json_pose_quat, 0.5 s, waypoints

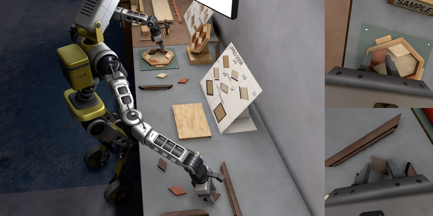R 137 -847 865, 32 -33 -89, -71 -71 0, 51. L 571 160 886, 30 -15 -94, -47 -88 0, 37. Base. Camera -359 -1220 1897, 41 60 -69, 83 -56 0
{"right": {"position": [0.137, -0.847, 0.865], "rotation": [0.092, 0.898, -0.372, 0.216], "gripper": 0.051}, "left": {"position": [0.571, 0.160, 0.886], "rotation": [0.039, 0.956, -0.238, 0.165], "gripper": 0.037}, "base": [0.000, 0.000, 0.000]}

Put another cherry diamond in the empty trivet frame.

{"right": {"rotation": [0.089, 0.901, -0.365, 0.217]}, "left": {"position": [0.570, 0.162, 0.881], "rotation": [0.049, 0.949, -0.236, 0.203], "gripper": 0.027}}
